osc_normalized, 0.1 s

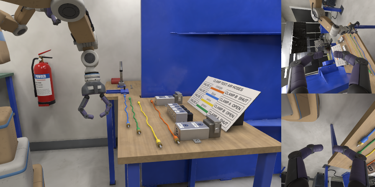R 397 -155 794, 0 -21 -98, 100 -2 0, 23, tips 0 -20 130, 0 19 130. L 337 164 1232, 32 -90 -31, -15 27 -95, 24, tips 0 21 130, 0 -20 131. Base. Camera 230 -833 1063, 46 86 -24, 88 -47 -1

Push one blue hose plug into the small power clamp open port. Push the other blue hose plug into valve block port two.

[0.000, 0.000, 0.000, 0.000, 0.000, 0.000, 0.62, 0.000, 0.000, 0.000, 0.000, 0.000, 0.000, 0.065, 0.002, -0.071, -0.009, 0.097, 0.041, 0.62, 0.000, 0.000, 0.000, 0.000, 0.000, 0.000, 0.000, 0.000, 0.000]
